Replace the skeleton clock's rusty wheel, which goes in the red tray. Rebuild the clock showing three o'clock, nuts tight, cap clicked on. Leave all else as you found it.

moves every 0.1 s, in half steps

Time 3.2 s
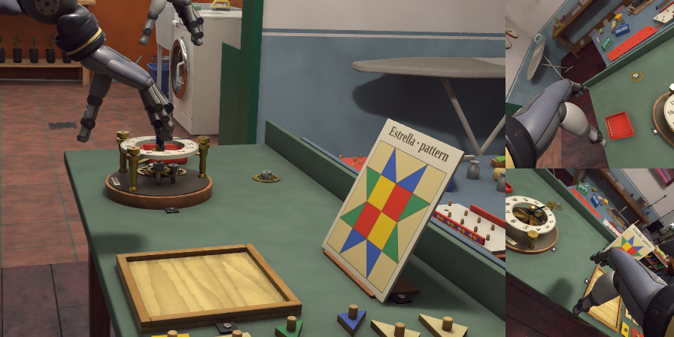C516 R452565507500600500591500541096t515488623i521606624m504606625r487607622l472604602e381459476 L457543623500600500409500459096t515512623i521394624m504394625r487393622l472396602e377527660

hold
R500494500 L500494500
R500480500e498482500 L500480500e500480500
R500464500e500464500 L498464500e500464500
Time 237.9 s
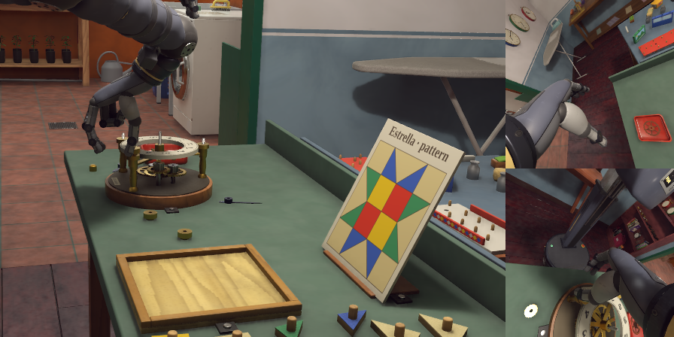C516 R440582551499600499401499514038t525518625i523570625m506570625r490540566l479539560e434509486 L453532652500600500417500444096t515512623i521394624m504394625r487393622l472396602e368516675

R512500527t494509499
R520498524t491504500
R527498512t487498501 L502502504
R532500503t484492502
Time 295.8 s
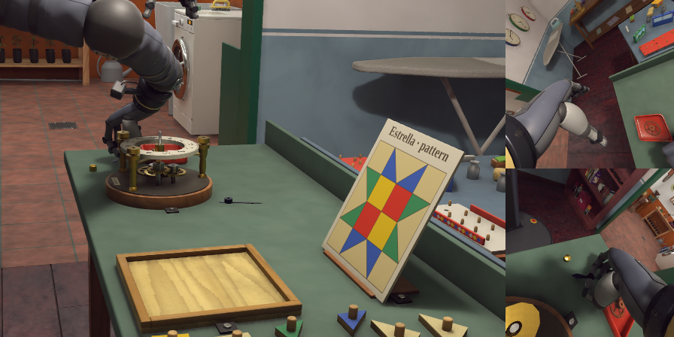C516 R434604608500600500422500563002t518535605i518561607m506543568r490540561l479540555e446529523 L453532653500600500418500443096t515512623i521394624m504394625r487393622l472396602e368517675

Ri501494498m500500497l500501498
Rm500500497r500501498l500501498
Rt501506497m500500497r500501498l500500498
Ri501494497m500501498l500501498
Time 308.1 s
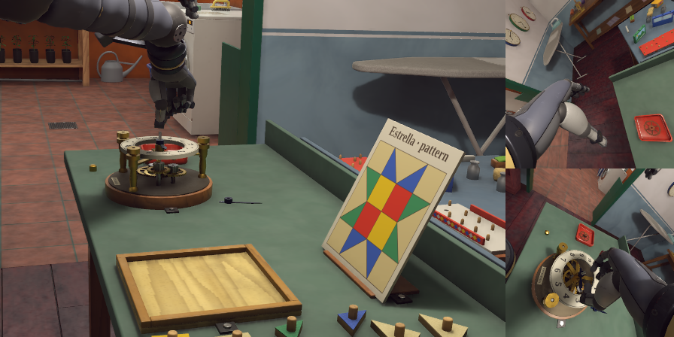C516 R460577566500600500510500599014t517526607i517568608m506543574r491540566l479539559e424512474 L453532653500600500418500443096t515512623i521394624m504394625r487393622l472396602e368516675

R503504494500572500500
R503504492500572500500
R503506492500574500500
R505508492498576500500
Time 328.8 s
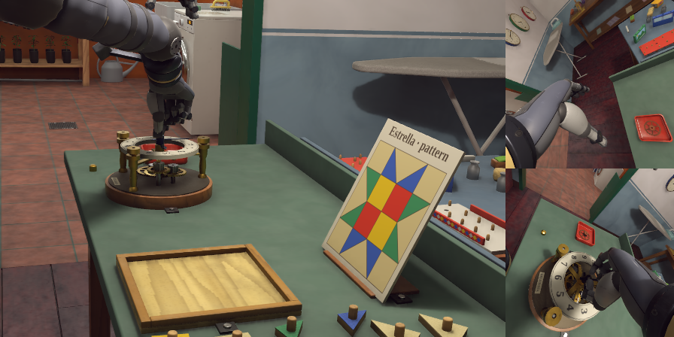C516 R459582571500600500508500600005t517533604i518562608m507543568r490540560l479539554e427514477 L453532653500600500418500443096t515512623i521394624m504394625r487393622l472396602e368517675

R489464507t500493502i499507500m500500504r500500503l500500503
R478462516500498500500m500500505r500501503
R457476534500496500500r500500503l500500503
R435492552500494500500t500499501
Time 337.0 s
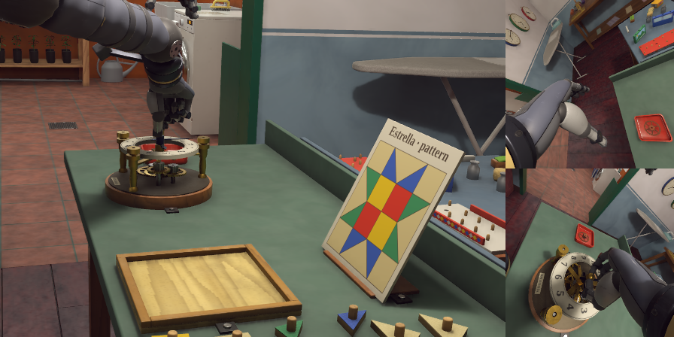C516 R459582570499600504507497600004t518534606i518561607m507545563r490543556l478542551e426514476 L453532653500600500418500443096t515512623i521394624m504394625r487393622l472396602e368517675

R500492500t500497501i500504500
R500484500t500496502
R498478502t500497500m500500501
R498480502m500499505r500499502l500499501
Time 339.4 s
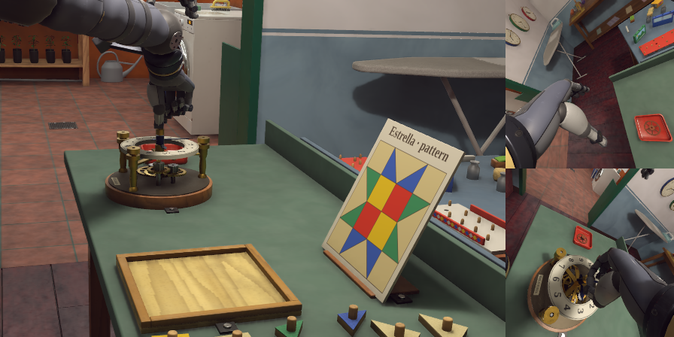C516 R459579571500600504507496600000t518540606i519551607m506544573r490540565l479539558e425513476 L453532653500600500418500443096t515512623i521394624m504394625r487393622l472396602e368517675

R498518500t502513492i503487492m500500497l500500497e504498502
R498520498t502515491i503486491m500500497r500500497l501500498e504496502
R498522498t502515492i503487492m500500497r500500497l501501498
R498524498m500500497l501501498
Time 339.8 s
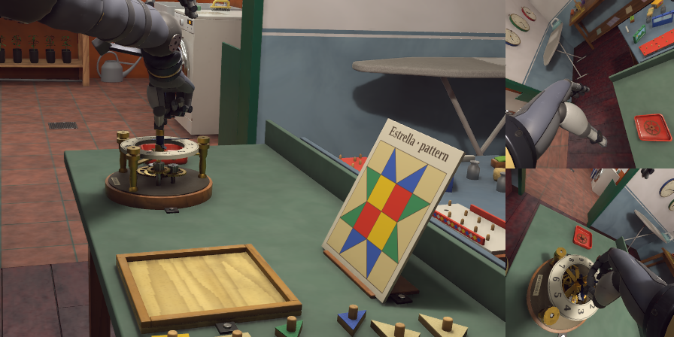C516 R459580571500600504507496600000t517540605i520550606m506544569r490540562l479540556e426512476 L452532653500600500418500443096t515512623i521394624m504394625r487393622l472396602e368517675

R502502500500500500500m500500497r500500497l500500498
R500502500498500502500m500500497l500500498
Rm500500497r500500497l500500498
Rm500500497l500501498
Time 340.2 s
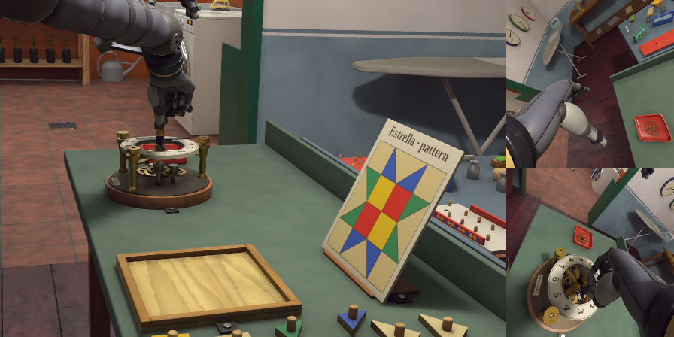C516 R459579571500600504507496600000t517540606i519550607m506544566r491540559l479540553e426513476 L453532653500600500418500443096t515512623i521394624m504394625r487393622l472396602e368517675

Rm500500497r499501498l500501498
Rm500501498
R498500498t503514492i503487492
R498488498t501504501i500498501m500500502r500500502l500500501
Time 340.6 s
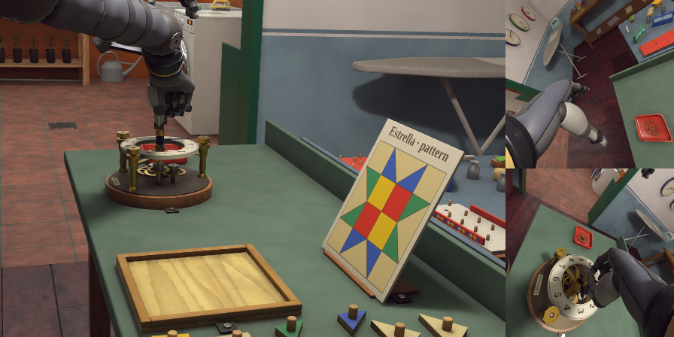C516 R459579570500600504507497600000t517540606i519550607m506545563r490541557l478541552e426512476 L453532653500600500418500443096t515512623i521394624m504394625r487393622l472396602e368517675

R502470502498500500500t498484509i497519509m500499507r500499504l500499503
R517446512t497471511i496531509m500499506r500499508l501498507
R534434521498500500500i497531507
R550438528496500500500t497481503i498520503m500500506l500499504
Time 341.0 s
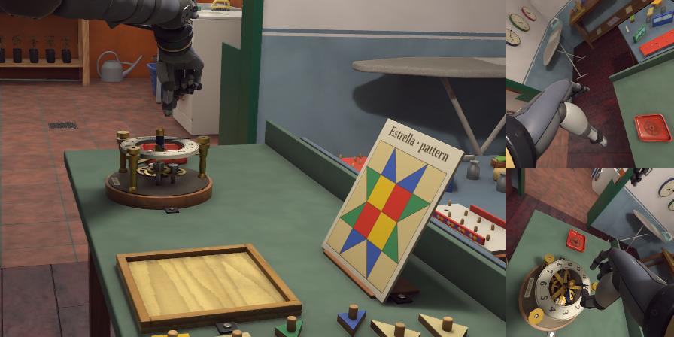C516 R464568573500600502507498600033t515514617i516580617m506543569r490540565l479539558e427511478 L453532653500600500418500443096t515512623i521394624m504394625r487393622l472396602e368517675

R553448531496500500500t498491501m500500505r500500502l500500502
R542462526496500500500
R529476517t500498500
R513490507t501499500
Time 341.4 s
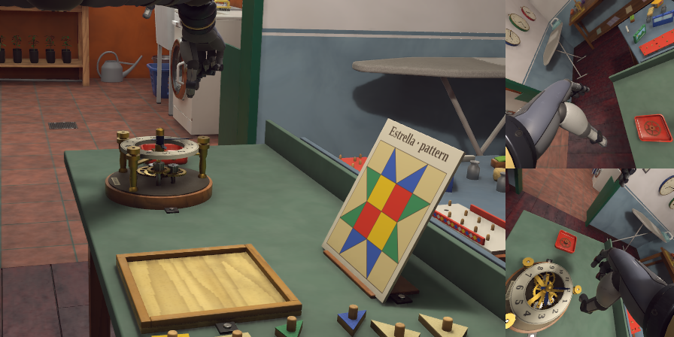C516 R472560578500600500507500600041t513508618i515585618m506543574r490540566l479539559e433509485 L453532653500600500418500443096t515512623i521394624m504394625r487393622l472396602e368517675

Rt502500499
hold
Rt501500500
hold
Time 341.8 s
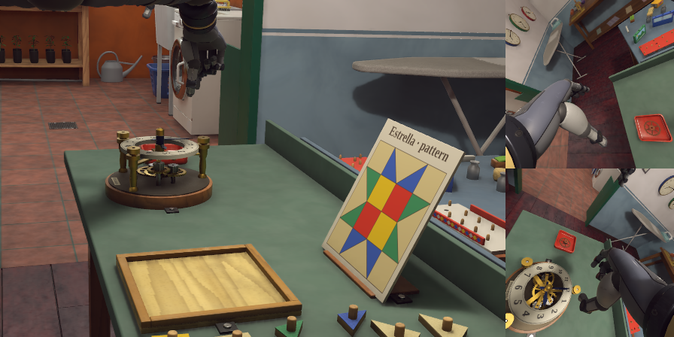C516 R472560578500600500507500600041t515508617i515585618m506543574r490540566l479539559e434509486 L453532653500600500418500443096t515512623i521394624m504394625r487393622l472396602e368517675

hold
hold
hold
hold
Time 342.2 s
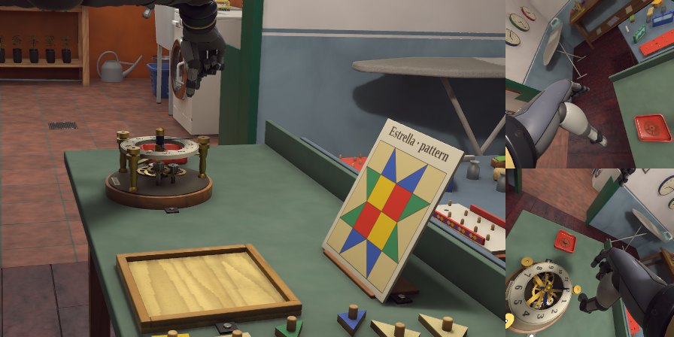C516 R472560578500600500507500600041t515508617i515585618m506543574r490540566l479539559e434509486 L453532653500600500418500443096t515512623i521394624m504394625r487393622l472396602e368517675

done
